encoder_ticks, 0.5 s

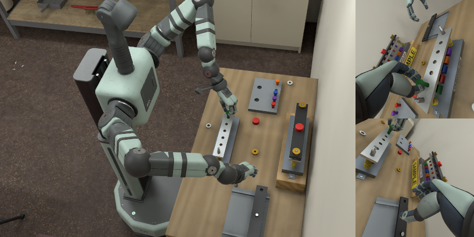R joints 126 46 41 87 28 -35 -94, 557 -245 156, -1 0 -100, 50 87 0, 58, tips 13 4 105, 17 74 105, 3 75 106, -10 75 102. L joints 132 29 50 131 37 17 -26, 437 67 139, 1 -2 -100, -87 50 -2, 13, tips 13 -26 104, 20 -51 105, 5 -52 105, -8 -36 47. Torso joints 748. Base. Camera 685 -955 1461, -27 56 -78, 95 28 -13
3479,2573,2516,3034,2372,1649,979,58,13,4,105,17,74,105,3,75,106,-10,75,102,3549,2380,2615,3534,2474,2245,1753,13,13,-26,104,20,-51,105,5,-52,105,-8,-36,47,748,0,0,2048

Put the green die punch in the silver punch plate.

3479,2574,2516,3034,2372,1649,979,59,13,4,105,17,75,105,3,75,106,-10,75,102,3544,2377,2614,3534,2472,2251,1753,0,14,-29,104,20,-49,104,5,-51,104,-8,-35,49,748,0,0,2048
